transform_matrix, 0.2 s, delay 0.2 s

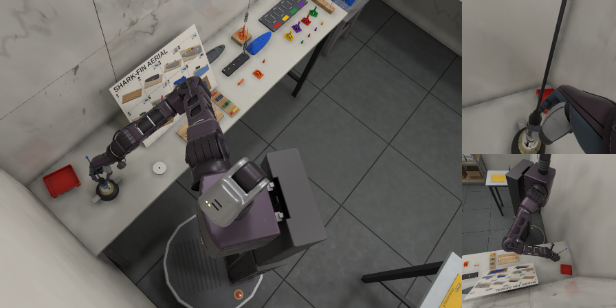R 395 -296 119, 16 48 -87, 95 -31 0, 12, tips 15 21 104, 13 54 104, 5 38 52, -8 36 47, -19 35 43. Base. Camera 206 175 1389, -20 -34 -92, -96 25 12
matrix: 0.264 0.952 0.155 0.395 0.825 -0.306 0.475 -0.296 0.500 0.002 -0.866 0.119; gripper: 0.012; thumb: 0.015 0.021 0.104; index: 0.013 0.054 0.104; middle: 0.005 0.038 0.052; ring: -0.008 0.036 0.047; little: -0.019 0.035 0.043
base: 0.000 0.000 0.000

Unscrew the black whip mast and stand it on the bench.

matrix: 0.265 0.952 0.154 0.395 0.824 -0.306 0.476 -0.297 0.501 0.001 -0.866 0.119; gripper: 0.017; thumb: 0.014 0.018 0.104; index: 0.013 0.058 0.105; middle: 0.005 0.037 0.057; ring: -0.008 0.034 0.051; little: -0.018 0.034 0.046
